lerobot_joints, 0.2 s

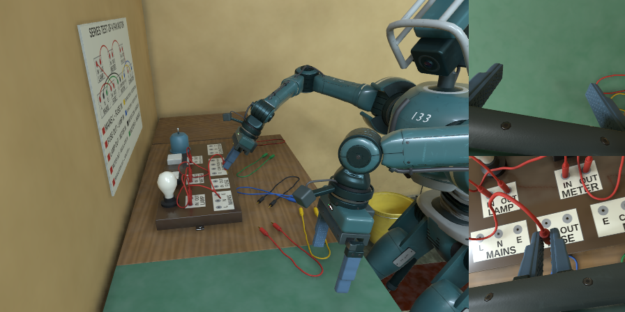R joints 107 50 -110 104 66 -60 63, 578 -238 114, 59 0 -81, 0 -100 0, 11. L joints -25 121 27 108 -69 71 -149, 443 358 174, 18 0 -98, 0 -100 0, 110. Torso joints 320. Base. Camera 641 859 595, -8 -92 -38, -99 10 -5
{"right_j1.pos": 106.6, "right_j2.pos": 50.4, "right_j3.pos": -110.2, "right_j4.pos": 104.3, "right_j5.pos": 66.5, "right_j6.pos": -60.5, "right_j7.pos": 62.7, "right_grip.pos": 10, "left_j1.pos": -24.8, "left_j2.pos": 121.4, "left_j3.pos": 26.6, "left_j4.pos": 107.8, "left_j5.pos": -68.7, "left_j6.pos": 70.8, "left_j7.pos": -149.4, "left_grip.pos": 100, "t1.pos": 320.0, "forward.pos": 0.0, "left.pos": 0.0, "turn_left.pos": 0.0}

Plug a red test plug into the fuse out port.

{"right_j1.pos": 103.1, "right_j2.pos": 54.2, "right_j3.pos": -110.9, "right_j4.pos": 104.4, "right_j5.pos": 52.5, "right_j6.pos": -53.1, "right_j7.pos": 67.0, "right_grip.pos": 0, "left_j1.pos": -24.8, "left_j2.pos": 121.4, "left_j3.pos": 26.6, "left_j4.pos": 107.8, "left_j5.pos": -68.7, "left_j6.pos": 70.8, "left_j7.pos": -149.4, "left_grip.pos": 100, "t1.pos": 320.0, "forward.pos": 0.0, "left.pos": 0.0, "turn_left.pos": 0.0}
